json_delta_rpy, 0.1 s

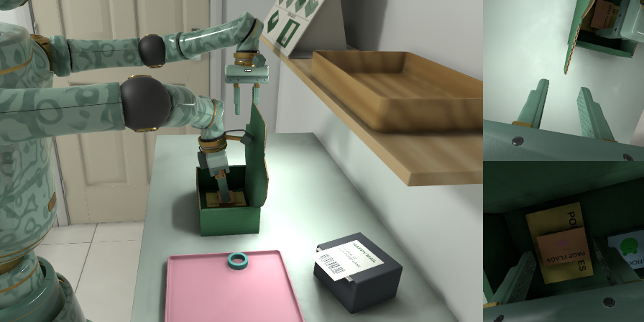R 568 30 841, 21 -1 -98, -1 -100 1, 71. L 639 173 1005, 0 -20 -98, -100 0 0, 36. Base. Camera 467 -878 1366, 14 89 -43, 99 -14 3

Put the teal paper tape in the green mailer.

{"right": {"position": {"x": -3.0, "y": -1.7, "z": 18.1}, "rotation": {"roll": 0.0, "pitch": 0.0, "yaw": 0.5}}}
